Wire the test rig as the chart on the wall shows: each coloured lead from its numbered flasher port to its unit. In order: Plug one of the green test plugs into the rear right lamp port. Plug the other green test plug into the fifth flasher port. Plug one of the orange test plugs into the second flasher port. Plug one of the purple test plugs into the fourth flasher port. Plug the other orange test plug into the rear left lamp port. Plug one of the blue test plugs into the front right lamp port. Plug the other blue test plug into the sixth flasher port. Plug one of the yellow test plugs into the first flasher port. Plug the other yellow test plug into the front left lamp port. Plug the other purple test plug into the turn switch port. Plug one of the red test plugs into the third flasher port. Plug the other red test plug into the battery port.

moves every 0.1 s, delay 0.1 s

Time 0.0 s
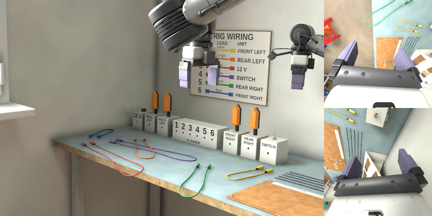C509 R620542631499600501534500594094e684524587 L527536566501600503582498557094e508493485

hold
R499501499
R498504494499498502500
R495509485498495504500
R492514474498492506500e504511480
R489518464497490509500e505515470
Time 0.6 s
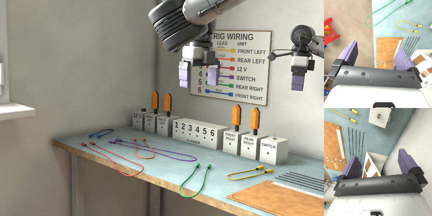C509 R619544628496600500531502595094e685525585 L527536566501600503582498557094e508493485

R488520455496488512500e508516463
R487519447495487515500e512515456
R488517440495487517500e514514450
R489513436495487519500e516512444
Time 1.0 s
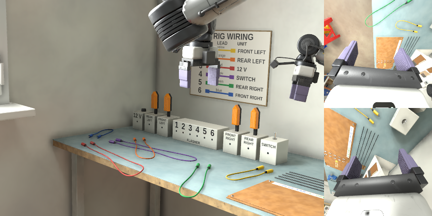C509 R614552610480598492513511599094e688532570 L527536566501600503582497557094e508493485

R490507435495489520500e516508440
R492500437496491521500e517503438
R494493440497494521500e518499437
R498488446498496520500e517495439
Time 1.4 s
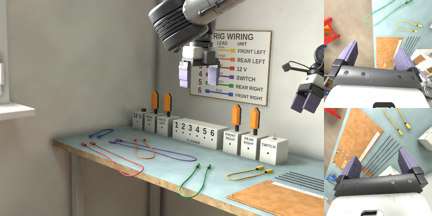C509 R609555582455587481492518598094e695535546 L527536566501600503582497557094e508492485

R500484454499499519500e516490443
R501482462500501517500e514487448
R501481469501501514500e511486454
R502483476501502512500e509486462
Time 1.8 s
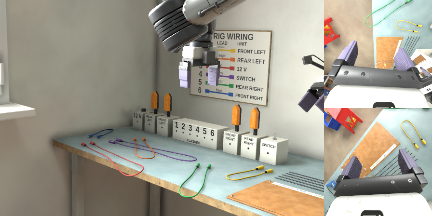C509 R609549562433571478485516598094e702532521 L527536566501600503582497557094e508493485

R502485484501503509500e507488471
R503489490501502506500e505491480
R501494494501501503500
R500498498
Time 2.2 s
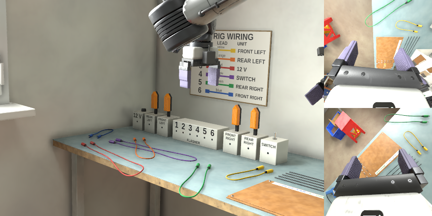C509 R610543554424562482486512598094e705526508 L527536566501600503582497557094e508493485

hold
hold
hold
L502496494505502504460
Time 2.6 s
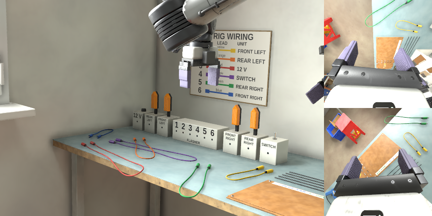C509 R610542554423561482487511598094e705526507 L527536566501600503582498557094e508493485

L505494488511504508460
L508503479514505509460
L512514473514506509460
L515522468514506509460
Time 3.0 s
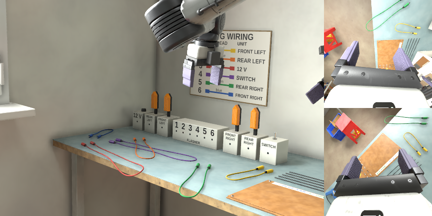C509 R610542554423561482487512598094e705526507 L529535561492598516585498553084e506493476

L516525466514505508460
L517526464514505507461
L518526464514505507500
L517527464514505507500
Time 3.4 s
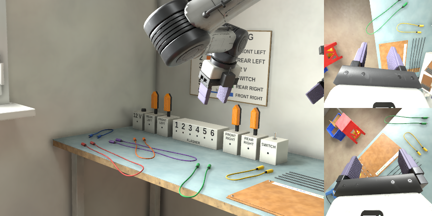C509 R610542554423561482486512598094e705526507 L536545547482591537589499546048e507499457

L517527464514505507500
L517526464515505507500
L517524465515505506500
L515520470514505506500
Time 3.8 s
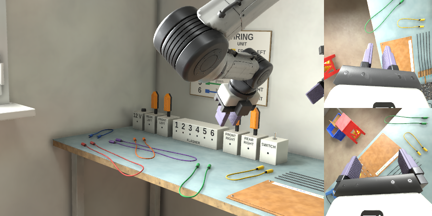C509 R610542554423561482486512598094e705526507 L543556531476579556592500539027e513503437

L511516477512504505500
L506509487507502503500
hold
hold
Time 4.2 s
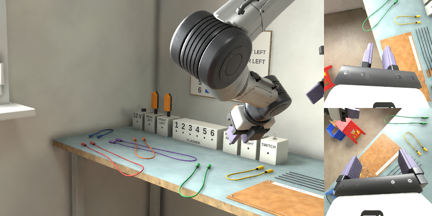C509 R611542554423561482487512598094e705526507 L548563521475567569594500534027e519505424

R500500500
hold
B504500496
B512500488
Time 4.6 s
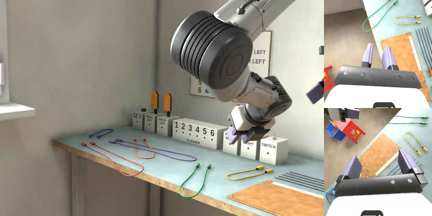C509 R611542554423561482487512598094e705526507 L548563521475567570594500534027e519505424

R499499501500500501500 B522500478
R498499502 B531501469
B539502461
B547502454
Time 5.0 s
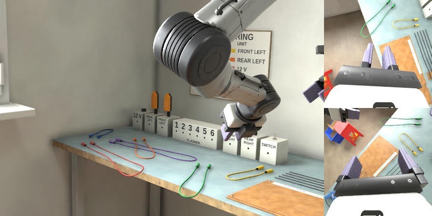C509 R609542561422561487492512599094e701526508 L545563532479567571596500528027e509505436

B554504448
L500500502 B559508443
B563511439
B566514436
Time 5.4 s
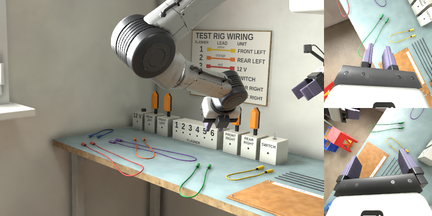C509 R603542579421561499507512599094e686526513 L535563560490567573599500514027e486505471

B568518434
B568522433
B566524434
B562526435
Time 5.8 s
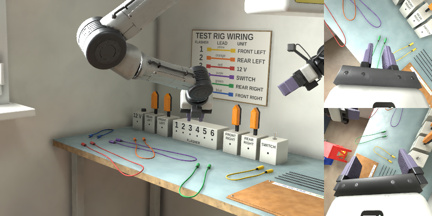C509 R595542601422561514526512596094e664526520 L525563595504567574600500494027e460505517

B557528439
B551529443
B544527449
B537525456
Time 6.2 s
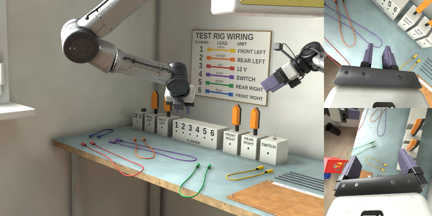C509 R588542619426561528543512589094e641526527 L518563626517567572597500476027e440505561

B530522463
B523517471
B516513480
B509508489
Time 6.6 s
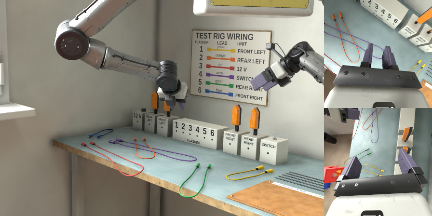C509 R583542628429561536553512584094e626526531 L515563644526567570594500465027e430505588

hold
hold
hold
hold
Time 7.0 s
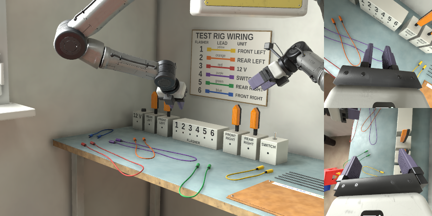C509 R583542630430561538555512583094e623526532 L515563646527567569593500463027e429505593

hold
hold
hold
L507508489500498500500
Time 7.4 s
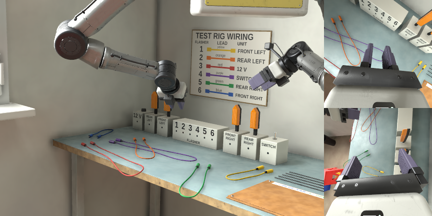C509 R583542630430561538555512583094e623526532 L515563646527567569593500463027e429505593

L515516476500495500500
L522523466499494500500
L524525463499495500500
L524526463500495500500
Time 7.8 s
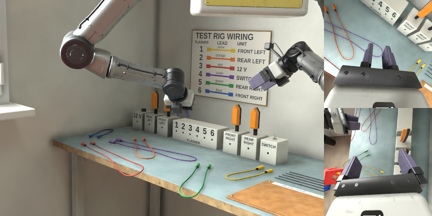C509 R583542630430561538555512583094e623526532 L522571636523568570595500469027e434512588

L524526462500495500500
L525526461500495500500
L525526462500496500500
L524527462499496500500
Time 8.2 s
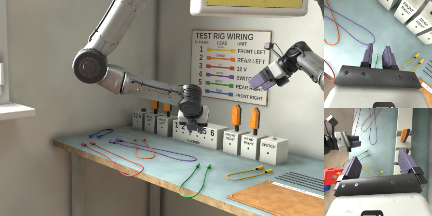C509 R583542630430561538555512583094e623526532 L532582620518567572597500476027e446523578

L522528465499496500500
L516529474500497500500
L510527485500498500500e519509494
L504517494
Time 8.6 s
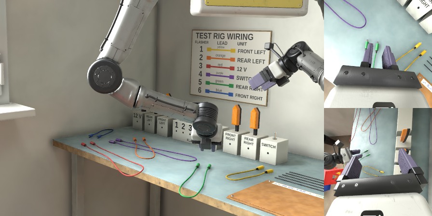C509 R583542630430561538555512583094e623526532 L541594607514568572598500481027e458530569

hold
hold
hold
L500505504505502499500
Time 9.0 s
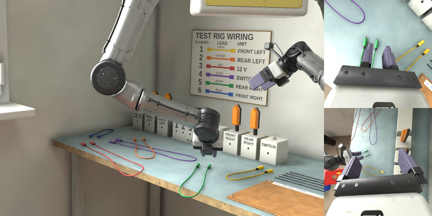C509 R583542630430561538555512583094e623526532 L541597606514568572598500481027e461531569

L500512508511503498500
L501517511511503498500
L502519511507503498500
L502518510504502499500
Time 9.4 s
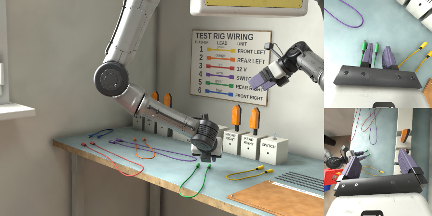C509 R583542630430561538555512583094e623526532 L541602610518558580597500478027e463532570

L501515507
L501511505
L501508504
hold
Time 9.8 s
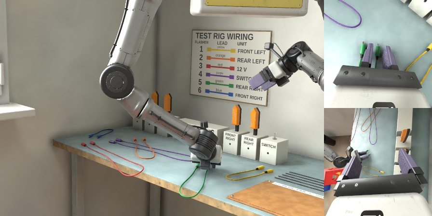C509 R583542630430561538555512583094e623526532 L542608613519556581597500476027e467534572

L500502500
hold
L500500500
L500500500500500500474
hold
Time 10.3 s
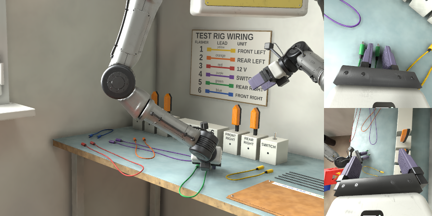C509 R583542630430561538555512583094e623526532 L542609613519556581597500477027e468534572

hold
hold
hold
hold
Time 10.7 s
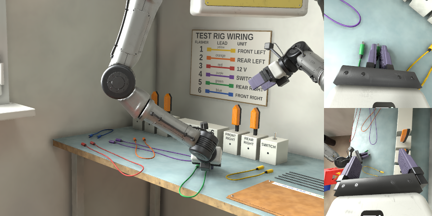C509 R583542630430561538555512583094e623526532 L542609613519556581597500476011e468534572

L500498500
L500489501
L500478501
L502465502
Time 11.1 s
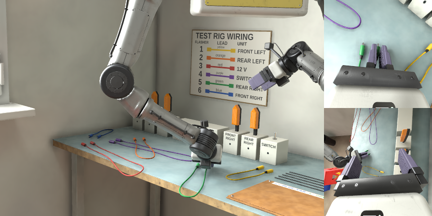C509 R583542630430561538555512583094e623526532 L542606613519556580597500477011e467534572

L506458504500502500500e483493504
L514465511500508500500
L522477518501514500500
L527489521501517500500
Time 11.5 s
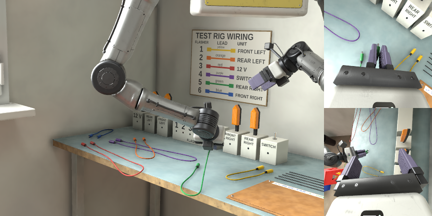C509 R583542630430561538555512583094e623526532 L546591616525557579595500469011e460531574

L527496519500518499500
L526500519500518499500
L526502519500518500500
L529505521500518500500
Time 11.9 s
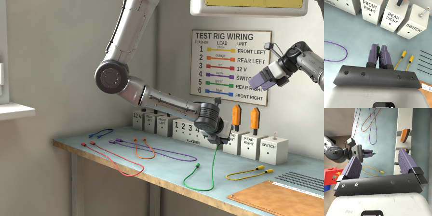C509 R583542630430561538555512583094e623526532 L557589625545556570584500446011e462531585

L531508524500517500500
L530515526499512500500
L528521525499507500500
L522520519
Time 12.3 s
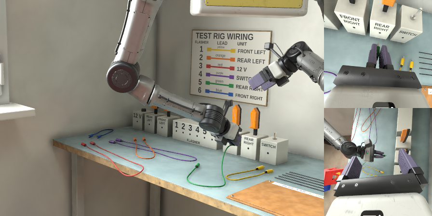C509 R583542630430561538555511583094e623526532 L570594635558556559571500430011e469531599

L515515513
L507508507
hold
hold
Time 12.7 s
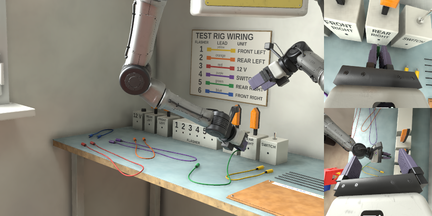C509 R583542630430561538555512583094e623526532 L576600640559556558570500429011e478533602

hold
hold
L503501502
L507502505501500500500
L508502506
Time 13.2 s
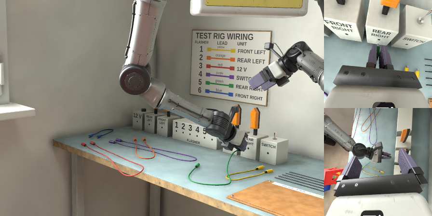C509 R583542630430561538555512583094e623526532 L576600640559556558570500429011e479533602

L506501505
L503500504
L504499504
L506498506
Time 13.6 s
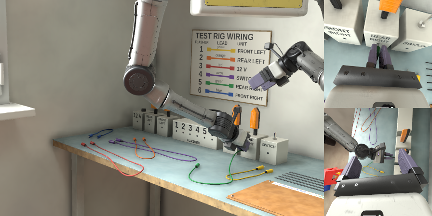C509 R583542630430561538555512583094e623526532 L578600642559556558570500429011e482533603

L508497508
L510496510
L511496511
L511496511
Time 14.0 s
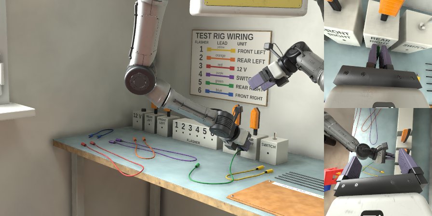C509 R582542629430561538555512583094e623526532 L579600643558557558570500429011e483533605

hold
hold
hold
L505498505
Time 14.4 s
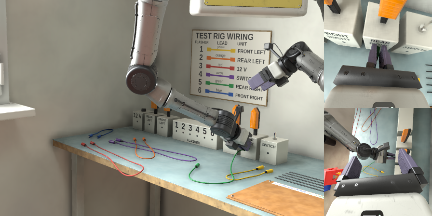C509 R582542629430561538555512583094e623526532 L580600644558557557570500429011e484533606

L502499502
L500500500501500499500
L498500499
L498501498
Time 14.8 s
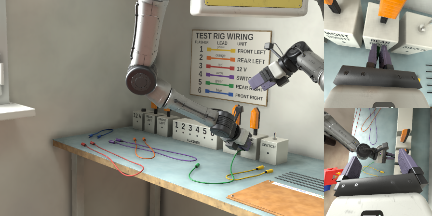C509 R583542630430561538555512583094e623526532 L580600644559556558570500429011e483533605

hold
hold
L498501498500500500516
hold
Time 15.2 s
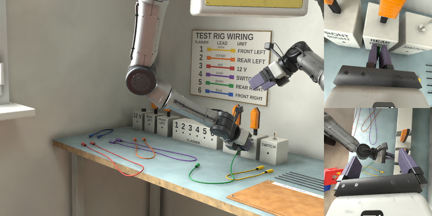C509 R583542630430561538555512583094e623526532 L580600644559556558570500429011e483533604

hold
hold
hold
hold
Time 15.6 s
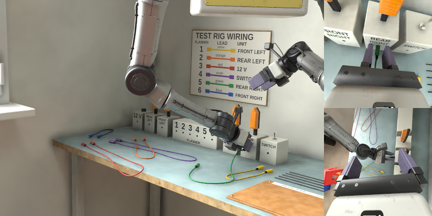C509 R583542630430561538555512583094e623526532 L579601643559556558570500429027e483533604

L496494497
L488484489
L479477482500499501500
L472475477499498501500
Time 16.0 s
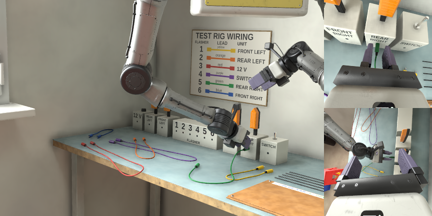C509 R583542630430561538555512583094e623526532 L576596640559556558570500429027e479533603

L467480474498494501500e464493487
L462489473498490502500
L459497472497487502500
L458501473497485502500
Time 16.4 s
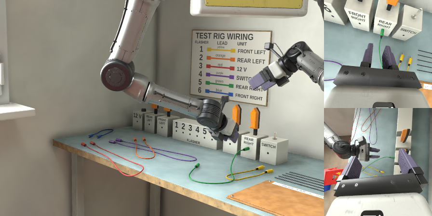C509 R583542630430561538555512583094e623526532 L562589629551559562577500436027e464530598

L459503474497484502500
L459503475496483503500
L459503474496483503500
L458504473496484502500
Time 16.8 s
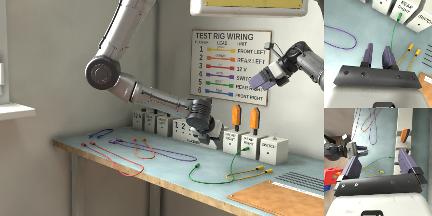C509 R583542630430561538555512583094e623526532 L544590618533564569590500456027e455528583

L464510477497487501500
L476517485498491501500
L488517492499495501500
L496509497499498500500
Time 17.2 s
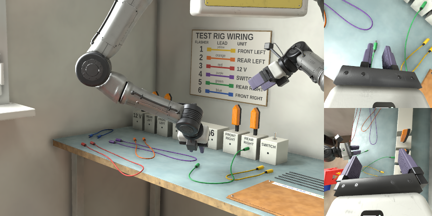C509 R583542630430561538555512583094e623526532 L531595609520568571596500472027e449525573

hold
hold
hold
hold
L501505504505503499500e502501505
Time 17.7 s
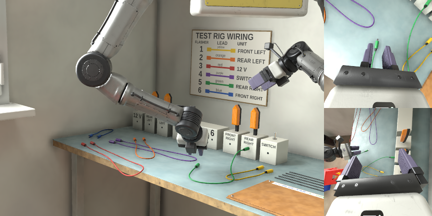C509 R583542630430561538555512583094e623526532 L530596609520568570596500473027e450526572

L502511508510506497500
L502517510510506496500
L503519510508505497500
L503518509
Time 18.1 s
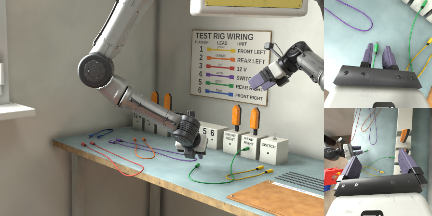C509 R583542630430561538555512583094e623526532 L531601612526560576594500467027e451527574

L503516507
L502513505500500500500
L501509504
hold
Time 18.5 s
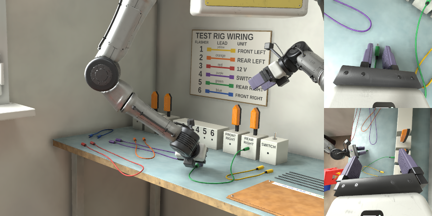C509 R583542630430561538555512583094e623526532 L532607615529556577594500465027e456529576

L500501501
hold
hold
L500500500500500500473
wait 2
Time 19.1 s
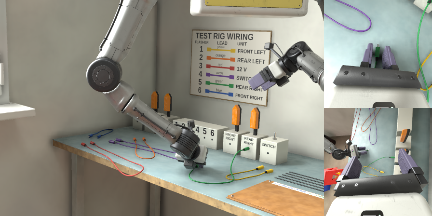C509 R583542630430561538555512583094e623526532 L532609616529556577594500465027e457529576

hold
hold
hold
L500496500
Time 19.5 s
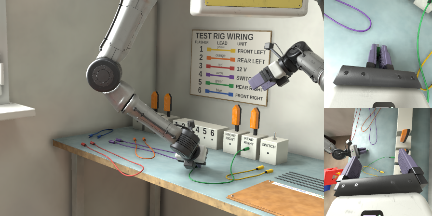C509 R583542630430561538555512583094e623526532 L532609616529556577594500465011e457529576

L500488500
L500478500
L500470500
L500465500
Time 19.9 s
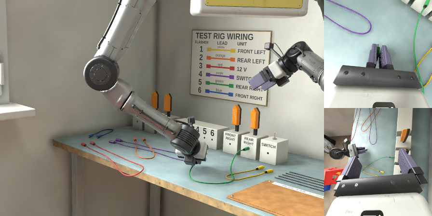C509 R583542630430561538555512583094e623526532 L532605616529556577594500465011e454528576

L500463500e483489502
L500471500
L500485501
hold
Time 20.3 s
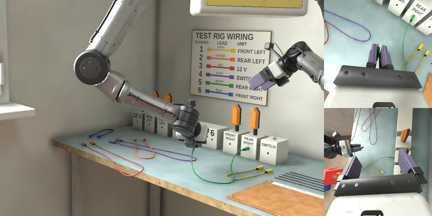C509 R583542630430561538555512583094e623526532 L532590615529557577594500465011e447524576

hold
hold
B501501496
B506505485
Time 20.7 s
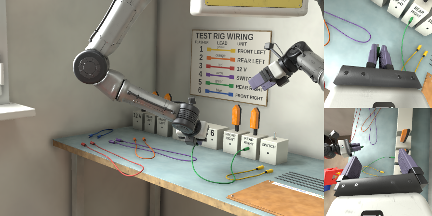C509 R583542630430561538555512583094e623526532 L532589615529556577594500465011e447524576

B512511470
B518517454
B523522442
B526526433
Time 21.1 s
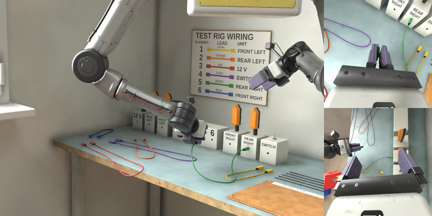C509 R584542631433561543561512578094e616526531 L532589621535556575590500457011e444524589

B526529429
B524531428
B520530433
B517527442
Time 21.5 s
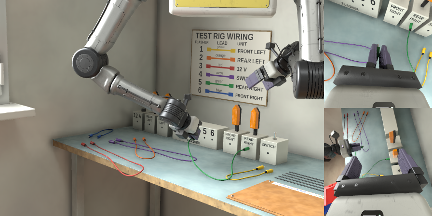C509 R584542636444561556576512564094e595526531 L531589637550556566580500440011e439524623

B513521453
B508515467
B503507484
hold
